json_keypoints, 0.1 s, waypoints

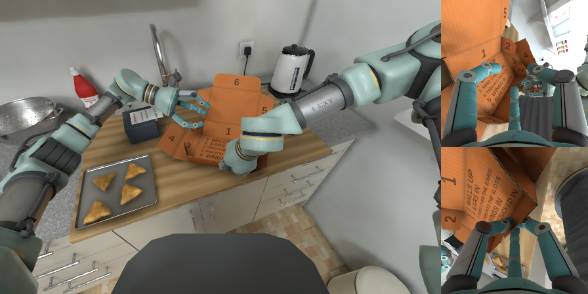R 440 -34 81, 36 18 -92, -92 21 -32, 0, tips 0 -8 146, 5 4 146, -5 4 146. L 585 59 172, -10 -93 -36, -4 -36 93, 52, tips 0 34 147, 29 -17 147, -29 -17 147. Base. Head 0 47. Camera 107 1 526, 68 0 -73, 0 -100 0
{"right": {"points": [396.8, -55.7, 190.5, 449.0, -36.0, 83.8, 430.6, -31.8, 77.4], "thumb": [0.0, -8.4, 145.9], "index": [5.3, 3.8, 145.6], "middle": [-5.4, 3.8, 145.7]}, "left": {"points": [596.5, 170.6, 215.1, 583.2, 46.4, 205.2, 586.4, 72.1, 138.2], "thumb": [0.0, 33.7, 146.8], "index": [29.5, -17.3, 146.8], "middle": [-29.3, -17.1, 146.6]}, "base": [0.0, 0.0, 0.000], "head": [0.000, 0.819]}

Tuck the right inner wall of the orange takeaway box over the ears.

{"right": {"points": [400.7, -95.7, 190.6, 460.0, -71.8, 87.0, 422.4, -67.1, 74.3], "thumb": [0.0, 11.9, 133.1], "index": [-18.6, -10.2, 126.5], "middle": [18.6, -11.3, 125.7]}, "left": {"points": [596.8, 170.1, 214.9, 583.3, 45.7, 206.0, 586.3, 71.9, 137.6], "thumb": [0.0, 33.0, 146.8], "index": [30.1, -17.2, 147.0], "middle": [-28.7, -16.9, 146.5]}, "base": [0.0, -0.1, 0.000], "head": [-0.003, 0.818]}
